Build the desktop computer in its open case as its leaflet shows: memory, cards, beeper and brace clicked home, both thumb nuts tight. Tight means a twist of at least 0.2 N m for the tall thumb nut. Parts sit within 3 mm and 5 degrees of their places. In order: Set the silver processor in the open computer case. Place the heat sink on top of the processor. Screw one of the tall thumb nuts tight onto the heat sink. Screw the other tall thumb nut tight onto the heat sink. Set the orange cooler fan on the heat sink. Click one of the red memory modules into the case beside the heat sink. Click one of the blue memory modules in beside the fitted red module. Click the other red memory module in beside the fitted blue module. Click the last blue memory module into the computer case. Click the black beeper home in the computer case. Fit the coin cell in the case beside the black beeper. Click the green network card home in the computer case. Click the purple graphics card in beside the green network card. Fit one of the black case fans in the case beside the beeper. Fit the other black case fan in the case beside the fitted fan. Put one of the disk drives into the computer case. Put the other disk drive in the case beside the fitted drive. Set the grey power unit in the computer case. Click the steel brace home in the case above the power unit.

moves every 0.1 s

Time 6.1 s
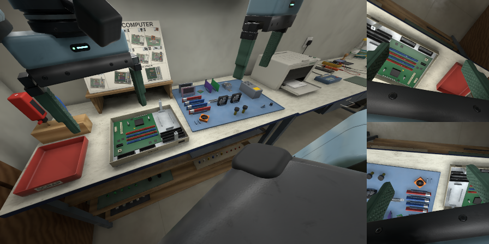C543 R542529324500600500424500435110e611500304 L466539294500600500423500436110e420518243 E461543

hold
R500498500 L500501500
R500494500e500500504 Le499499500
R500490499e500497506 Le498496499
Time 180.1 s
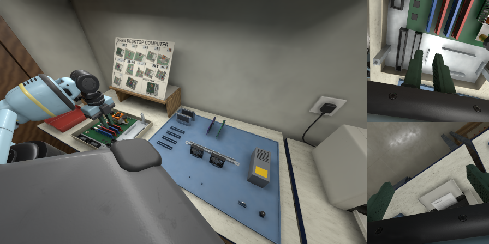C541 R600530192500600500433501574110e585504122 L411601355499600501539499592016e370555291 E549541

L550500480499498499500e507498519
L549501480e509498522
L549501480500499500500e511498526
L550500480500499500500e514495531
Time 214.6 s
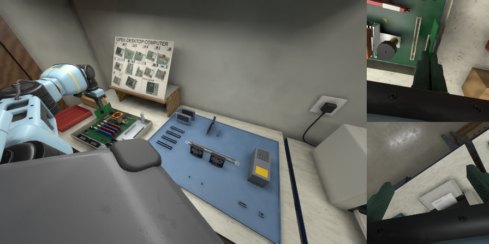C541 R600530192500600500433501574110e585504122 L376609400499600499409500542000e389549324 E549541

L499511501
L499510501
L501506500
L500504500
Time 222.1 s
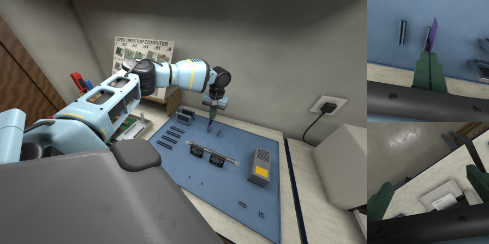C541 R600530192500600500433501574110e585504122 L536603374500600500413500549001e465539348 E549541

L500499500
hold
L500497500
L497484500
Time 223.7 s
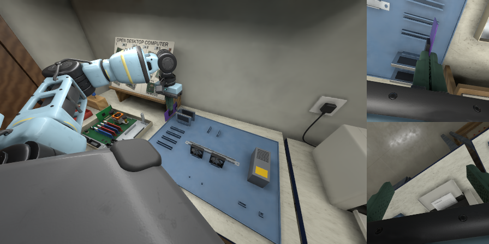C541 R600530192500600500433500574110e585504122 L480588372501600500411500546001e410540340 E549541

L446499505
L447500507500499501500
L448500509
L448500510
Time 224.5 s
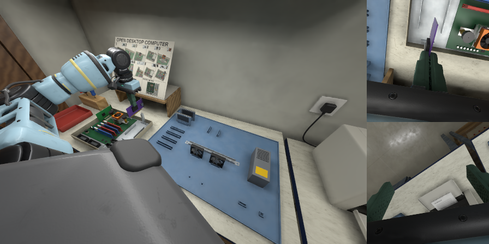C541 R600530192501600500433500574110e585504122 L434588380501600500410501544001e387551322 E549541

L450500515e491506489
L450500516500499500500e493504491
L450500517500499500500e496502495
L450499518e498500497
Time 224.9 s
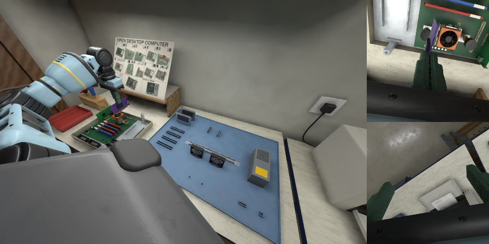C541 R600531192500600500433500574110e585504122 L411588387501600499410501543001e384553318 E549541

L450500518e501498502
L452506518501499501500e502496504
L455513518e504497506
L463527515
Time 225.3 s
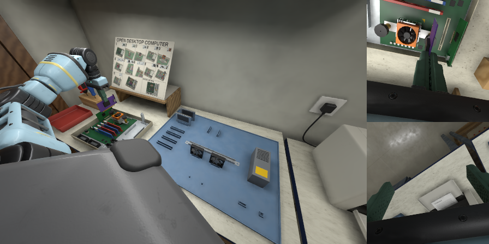C541 R600530192500600500433500574110e585504122 L390591394500600500409501542001e384551319 E549541

L474537511500499500500
L486537507
L496530503501500501500
L500517501
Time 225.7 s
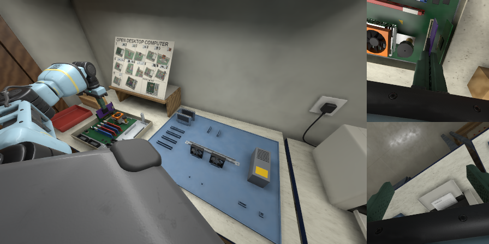C541 R600530192500600500433501574110e585504122 L382606397500600499409500541001e385552320 E549541

hold
hold
hold
L501505500
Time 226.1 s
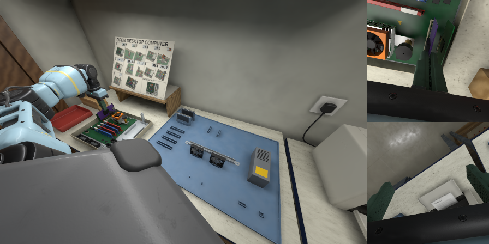C541 R600530192500600500433500574110e585504122 L382608397500600500409500541001e385552320 E549541

L501509501500499500500
L501508501
L501506500
L500504500
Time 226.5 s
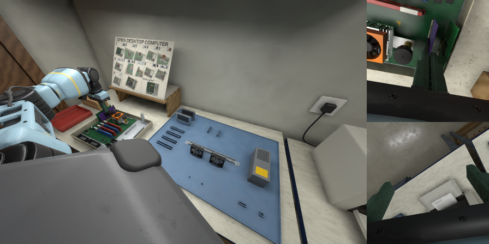C541 R600530192500600500433501574110e585504122 L382611397500600500409500541001e386552320 E549541

L500504500
L500504500
L500503500
L500503500
L501504500
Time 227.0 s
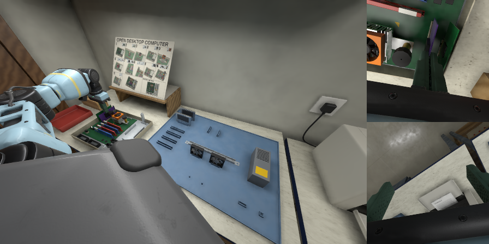C541 R600530192500600500433500574110e585504122 L382612397500600500409500541001e386552321 E549541

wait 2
L500501500
L500498500
L501497500
hold
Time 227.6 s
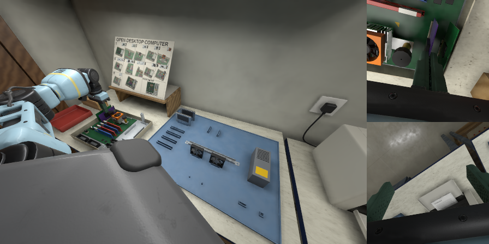C541 R600530192500600500433501574110e585504122 L382612397500600500409500541001e385552320 E549541

hold
L501497500500500500514
L501497500500500500508
hold
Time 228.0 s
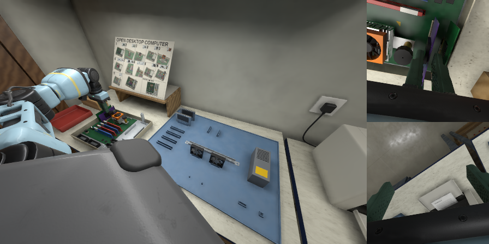C541 R600530192500600500433500574110e585504122 L382611397500600500409500541008e385552320 E549541

hold
L499501500
hold
L500492500
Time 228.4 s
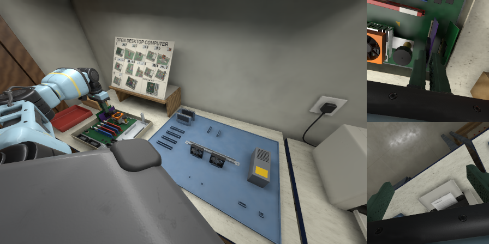C541 R600530192500600500433501574110e585504122 L382611397500600500409500541007e386552320 E549541

L500477500
L510471495500504500500e496502494
L527479486500510500500e491507488
L540488480500514500500e490508487
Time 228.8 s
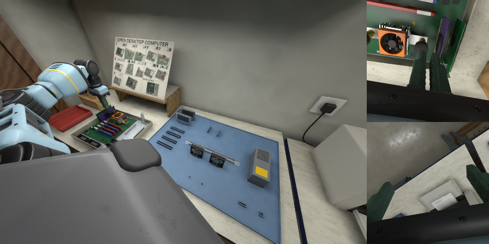C541 R600530192500600500433501574110e585504122 L390601393500600500413500549007e384553318 E549541

L546495477499517500500
L548498476499518500525
L549500475499517500500
L550501474499517499500e498502497
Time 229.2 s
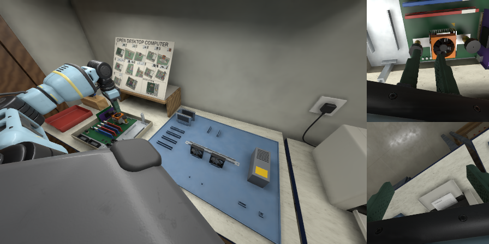C541 R600530192500600500433501574110e585504122 L412600383499600500429499570030e381554314 E549541

L549501475499518499500e501502501
L549501476499518499500e504502505
L550501476499518499500
L549501475500518500500
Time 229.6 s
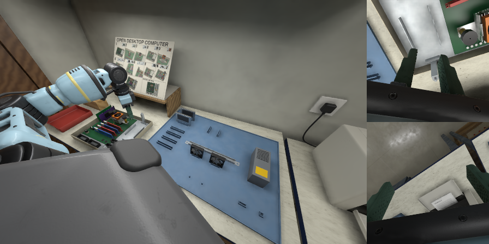C541 R600530192500600500433501574110e585504122 L433600373500600500450500587032e382554315 E549541

L549500475500517500500
L549500476499517499500
L550501476499518499500
L549501476499518500500
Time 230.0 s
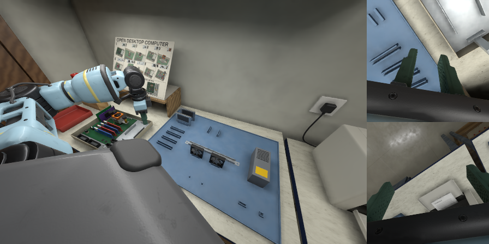C541 R600530192500600500433501574110e585504122 L455601362500600500475500597032e387550323 E549541

L548500475499517500500
L548500475500517499500
L549500476500518499500
L548500476499517500500
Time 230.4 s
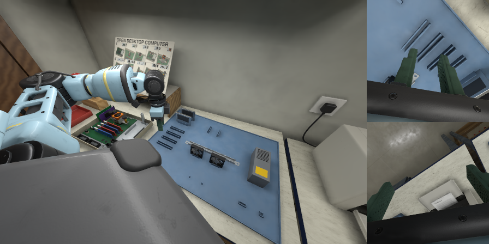C541 R600530192501600500433501574110e585504122 L477600352499600500502500600032e400545334 E549541

Re500500500 L548500476499517500500e540484524
L548501476500517499500e542482521
L548500477500517499500
L548503476499517500500
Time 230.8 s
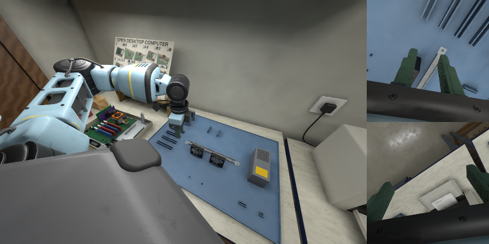C541 R600530192501600500433501574110e585504122 L498601341499600500528501596032e419538344 E549541

L548505476500517499500
L542508479500515499500
L533512484500512499500e539497505
L520511491500507499500
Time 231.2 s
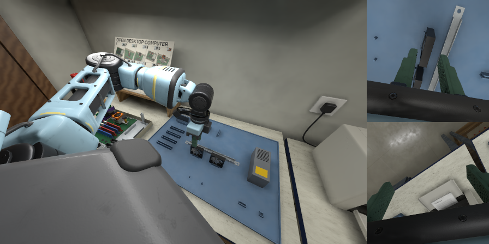C541 R600530192500600500433501574110e585504122 L515605333500600500547500588032e440535348 E549541

L508505496
L501501499500501500500
hold
hold
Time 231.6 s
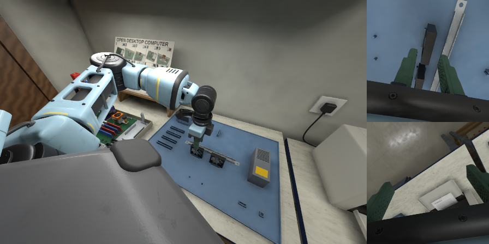C541 R600530192500600500433501574110e585504122 L516606332500600500549500587032e442535348 E549541

L499509501
L498517501
L498519500
L500518500
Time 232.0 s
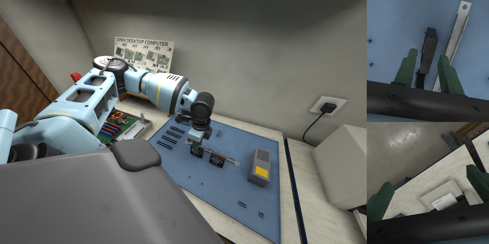C541 R600530192500600500433500574110e585504122 L515612333500600500549500587032e443538349 E549541

L500515500
L500512500
L500507500500500499500
hold
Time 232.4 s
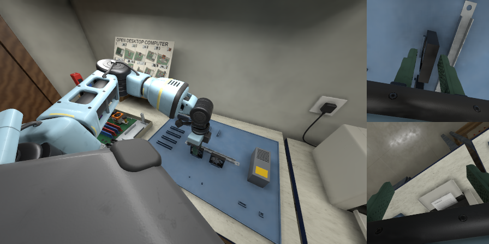C541 R600530192500600500433500574110e585504122 L515617333500600500549500587032e443540349 E549541

hold
L500499500500500500468
hold
L500500500
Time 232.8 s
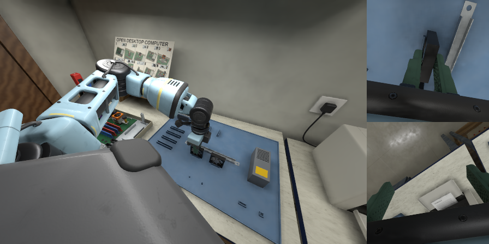C541 R600530192500600500433500574110e585504122 L515617333500600500549500587015e443540349 E549541

hold
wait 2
L500499500
L500492500
L500484500
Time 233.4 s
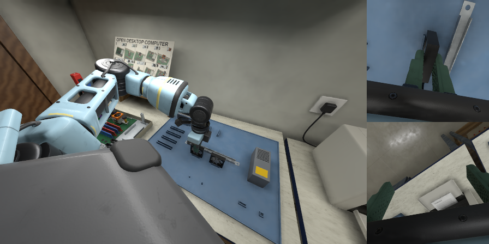C541 R600530192500600500433501574110e585504122 L515615333500600500549500587014e443540349 E549541

L500478500e498487499
L500477500e498488499
L500485500
hold
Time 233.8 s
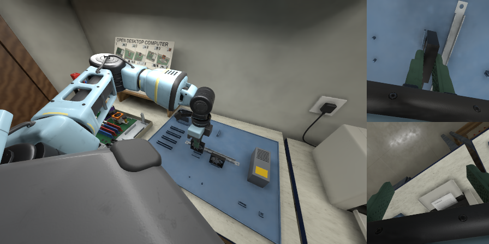C541 R600530192500600500433500574110e585504122 L515607333500600500549500587014e441536349 E549541

hold
hold
L495485501
L487470502
L473468504
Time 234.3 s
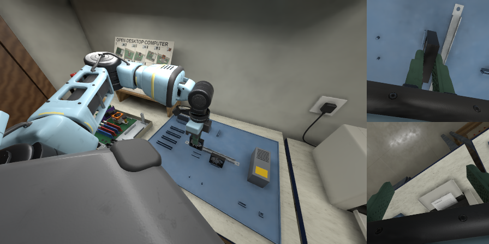C541 R600530192500600500433500574110e585504122 L513600333500600500549500587014e437534348 E549541

L460473506500499501500
L453482508
L450489508
L447494509500499500500
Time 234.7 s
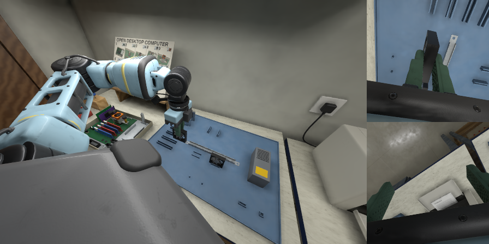C541 R600530192500600500433500574110e585504122 L493592336500600500548500588014e416537342 E549541

L447498509
L447500508500499501500
L447500508
L447500509500499501500e458526463
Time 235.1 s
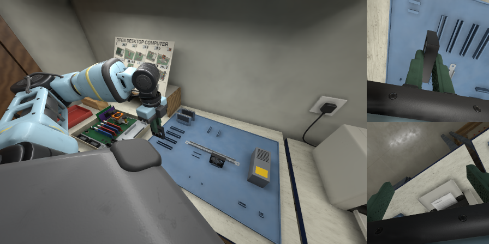C541 R600530192500600500433500574110e585504122 L470591339500600500547500588014e394547329 E549541

L448500509e463523462
L447500508e466518459
L447501508500499501500e471507459
L448501509e472496458
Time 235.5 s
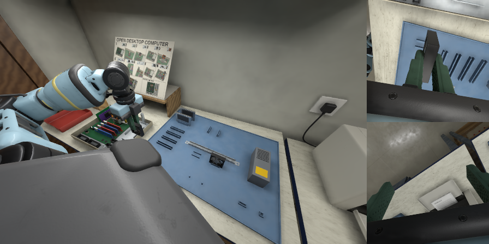C541 R600530192500600500433500574110e585504122 L446591343501600500545500589014e379555311 E549541

L448500509500499501500e475487459
L447499508e479481458
L448499508500499500500e483477461
L448499509e487485465
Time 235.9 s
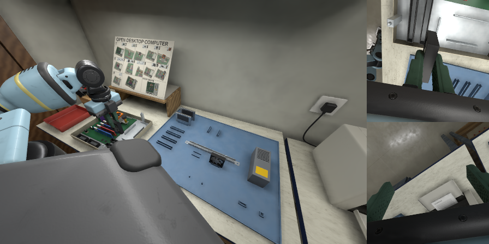C541 R600530192500600500433500574110e585504122 L423591346500600499544501590014e369547293 E549541

L448499510501499500500e492494472
L448501509e494500476
L448500508500499501500e495501479
L448501508e497501485
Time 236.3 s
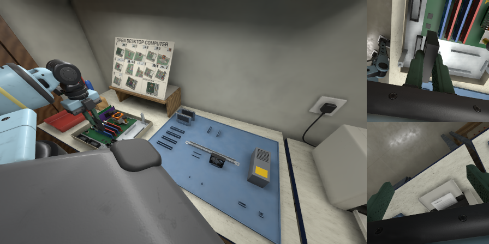C541 R600530192500600500433500574110e585504122 L400591350500600500543500590014e366546281 E549541

L449503509500499500500e498501489
L449507509e499501493
L450512508e499502494
L455522507500499501500e500506499
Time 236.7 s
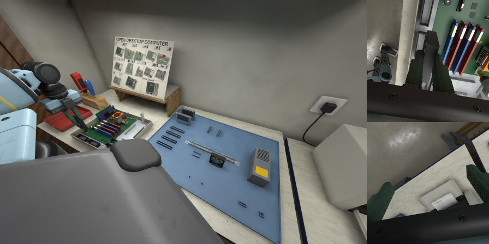C541 R600530192500600500433500574110e585504122 L380593353501600499543500591014e366546278 E549541

L464531506
L479533504
L493528502
L500517501
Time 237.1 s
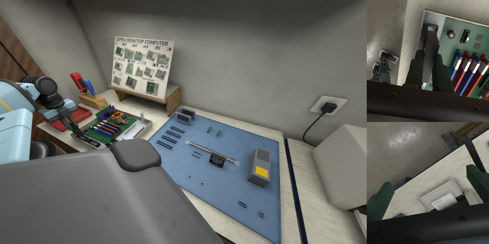C541 R600530192500600500433501574110e585504122 L366605354500600499542501591014e366549278 E549541

hold
hold
hold
L500506500501499499500
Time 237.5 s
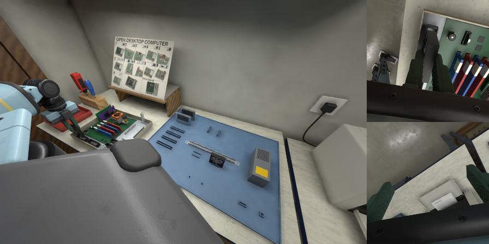C541 R600530192500600500433500574110e585504122 L366608355500600499542501591014e366550278 E549541

L501511501
L500511500
L500509501
L500511500
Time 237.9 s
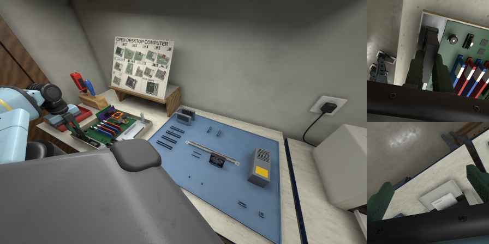C541 R600530192500600500433501574110e585504122 L366612355501600500541500591014e366551278 E549541

L501511500
Re501500500 L500508500e500506500
L500504500
hold
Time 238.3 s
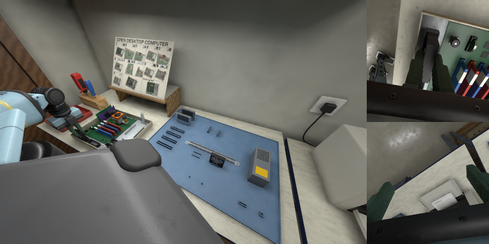C541 R600530192500600500433500574110e585504122 L367616355500600500541500591014e366553279 E549541

hold
hold
L500503500500500500514
L500503500500500500507
hold
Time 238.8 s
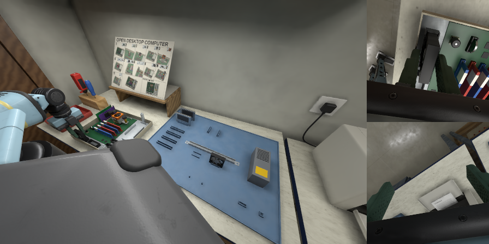C541 R600530192500600500433500574110e585504122 L367617355500600500541500591025e366553278 E549541

hold
L500489500
L500472500
L510464498
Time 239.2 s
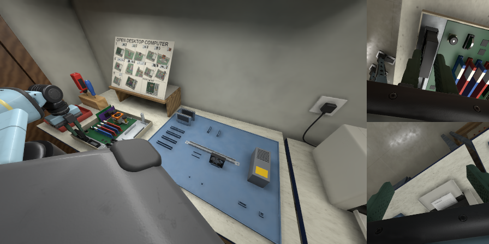C541 R600530192500600500433501574110e585504122 L367611355500600500541500591021e366551278 E549541

L526468494e499492497
L540477491500501500500e499496495
L549488489e500500499
L552495489499501500511
